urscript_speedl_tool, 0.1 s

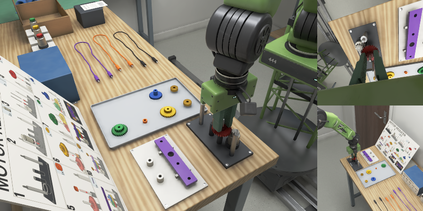R 134 452 432, 0 100 0, -88 0 -48, 20. Camera 514, -3 66 75, 100 4 0

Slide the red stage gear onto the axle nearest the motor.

speedl(in_tool([-0.001, 0.000, 0.009, 0.00, 0.00, 0.00]), a=5)
rq_move(255)
